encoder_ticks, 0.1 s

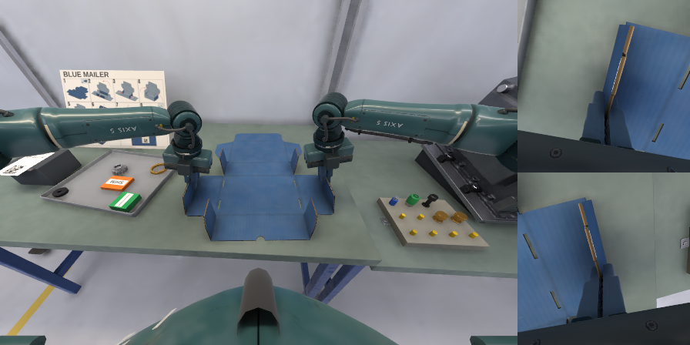R joints 99 37 -100 96 -89 95 -122, 480 -197 59, 1 -20 -98, 1 -98 20, 2. L joints 100 38 -104 98 -88 90 -121, 473 198 42, 0 17 -99, 1 -99 -17, 2. Torso joints 251. Base. Head 0 41. Camera 110 0 407, 75 0 -66, 0 -100 0
3177,2467,911,3141,1030,3127,657,2,3189,2481,868,3162,1047,3073,674,2,251,0,0,2048,2047,2517

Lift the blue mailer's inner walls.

3166,2418,874,3123,998,3151,690,0,3194,2421,837,3141,1019,3123,708,0,249,0,0,2048,2046,2517
